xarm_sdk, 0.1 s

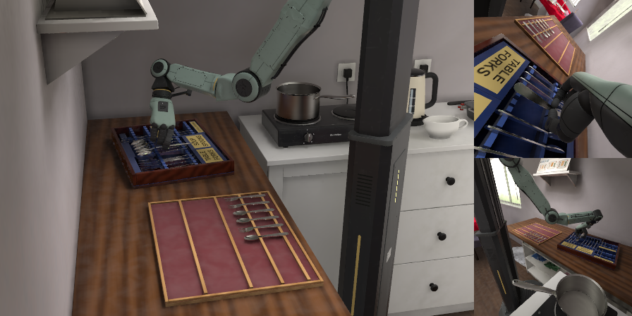R 587 84 74, 16 8 -98, -62 78 -3, 0, tips 23 44 129, 25 67 130, 8 54 76, -13 52 67. Base. Camera -508 1581 813, 44 -81 -39, -88 -48 0
arm.set_servo_cartesian([586.9, 84.1, 73.9, -178.0, 9.9, -141.1])
arm.set_gripper_position(0)
arm.move_thumb(22.7, 44.0, 128.7)
arm.move_index(25.0, 67.0, 130.5)
arm.move_middle(8.5, 53.5, 76.2)
arm.move_ring(-13.5, 51.7, 67.4)
base.move(0.0, 0.0, 0.0)

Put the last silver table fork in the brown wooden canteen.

arm.set_servo_cartesian([587.1, 84.2, 69.8, -177.9, 9.9, -141.4])
arm.set_gripper_position(2)
arm.move_thumb(23.2, 48.1, 126.3)
arm.move_index(25.3, 64.6, 129.8)
arm.move_middle(8.4, 53.5, 76.5)
arm.move_ring(-13.5, 51.8, 67.3)
